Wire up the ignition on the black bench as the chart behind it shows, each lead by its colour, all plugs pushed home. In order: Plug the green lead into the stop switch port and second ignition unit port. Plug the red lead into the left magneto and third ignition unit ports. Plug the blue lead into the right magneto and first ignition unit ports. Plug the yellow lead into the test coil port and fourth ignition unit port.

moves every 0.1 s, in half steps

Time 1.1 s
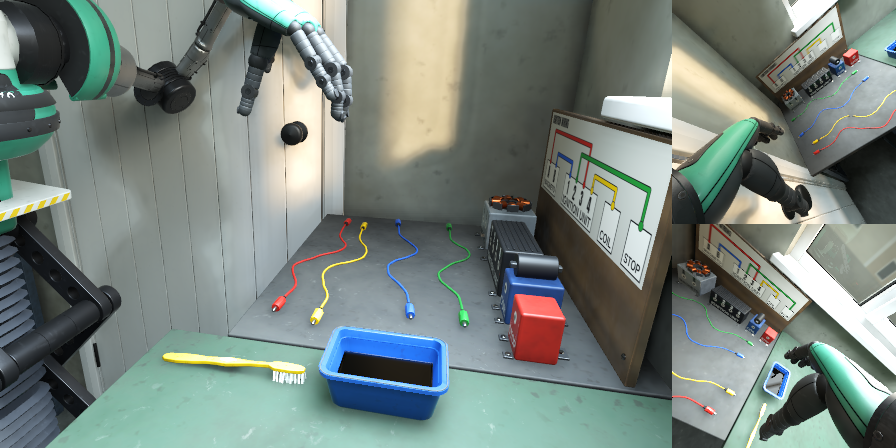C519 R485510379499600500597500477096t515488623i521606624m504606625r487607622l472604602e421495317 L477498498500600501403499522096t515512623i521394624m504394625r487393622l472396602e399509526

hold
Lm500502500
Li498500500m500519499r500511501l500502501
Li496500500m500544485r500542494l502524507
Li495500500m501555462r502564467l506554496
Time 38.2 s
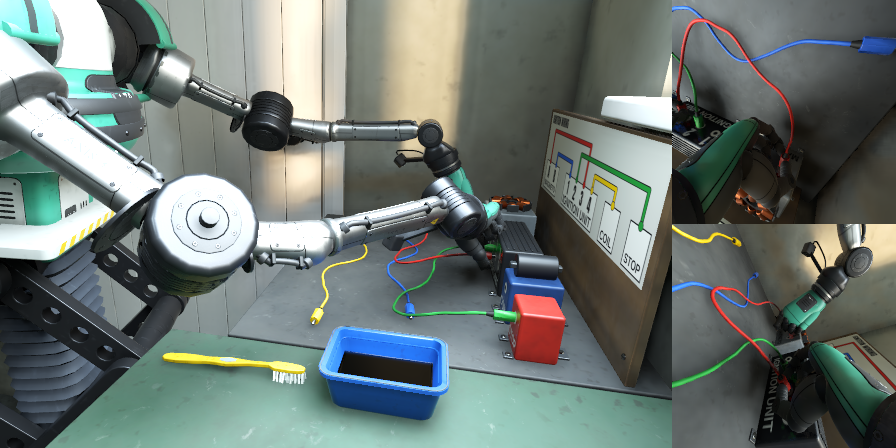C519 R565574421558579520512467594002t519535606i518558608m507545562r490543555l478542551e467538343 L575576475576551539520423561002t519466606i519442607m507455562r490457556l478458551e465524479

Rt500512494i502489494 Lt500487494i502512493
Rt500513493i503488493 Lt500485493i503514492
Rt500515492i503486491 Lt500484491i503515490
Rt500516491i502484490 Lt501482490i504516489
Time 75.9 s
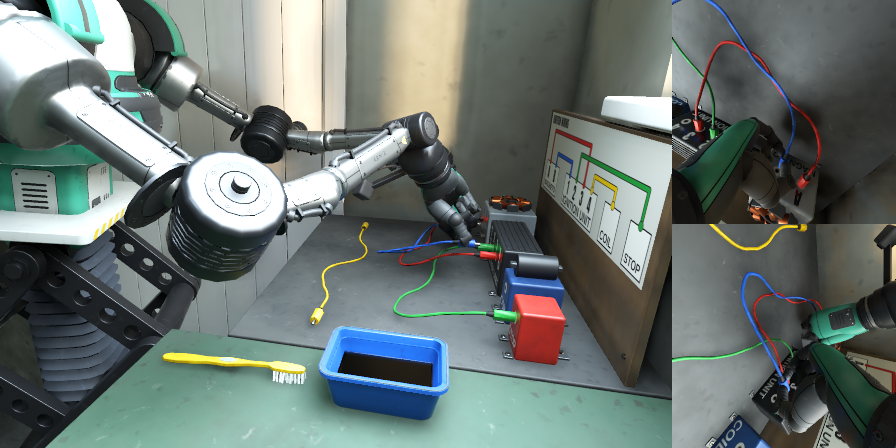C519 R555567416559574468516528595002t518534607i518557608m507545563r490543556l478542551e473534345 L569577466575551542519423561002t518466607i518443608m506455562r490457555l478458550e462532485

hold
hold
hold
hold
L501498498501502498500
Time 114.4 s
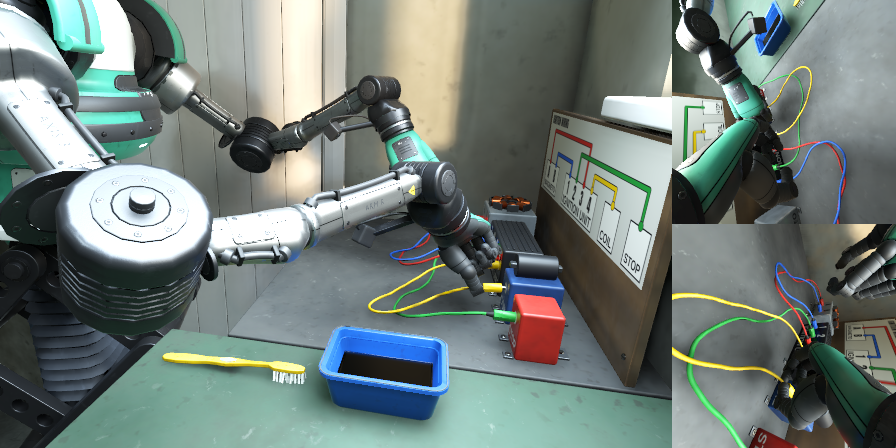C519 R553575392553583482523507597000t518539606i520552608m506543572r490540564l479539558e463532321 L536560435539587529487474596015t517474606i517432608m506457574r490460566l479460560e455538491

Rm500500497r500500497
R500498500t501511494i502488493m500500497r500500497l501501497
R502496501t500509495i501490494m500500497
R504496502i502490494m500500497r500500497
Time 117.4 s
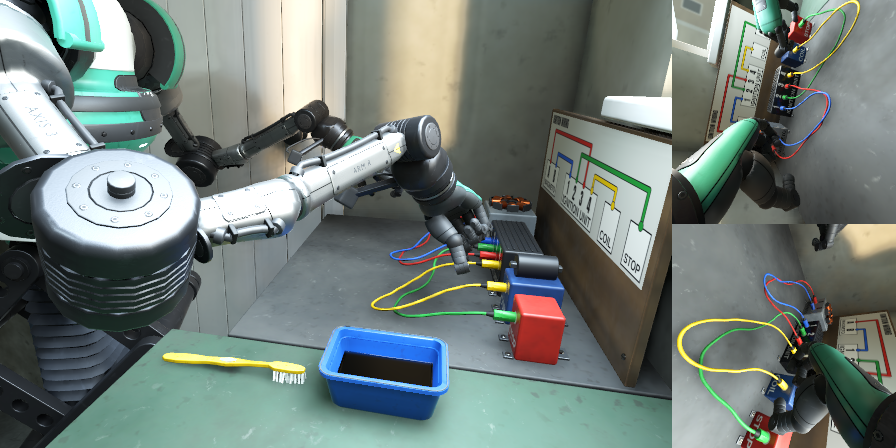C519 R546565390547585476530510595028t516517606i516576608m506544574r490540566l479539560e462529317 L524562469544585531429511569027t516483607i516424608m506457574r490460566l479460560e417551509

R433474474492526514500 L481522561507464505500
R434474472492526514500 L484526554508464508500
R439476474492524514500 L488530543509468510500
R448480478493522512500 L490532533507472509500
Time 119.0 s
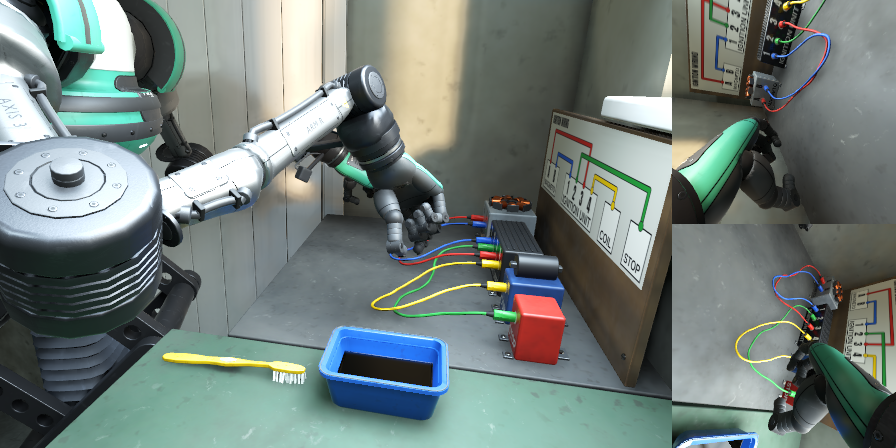C519 R525557381524588459552524582028t516517606i516576608m506544574r490540566l479539560e459526312 L518572486521584551408500539027t516483607i516424608m506457574r490460566l479460560e414555505

done
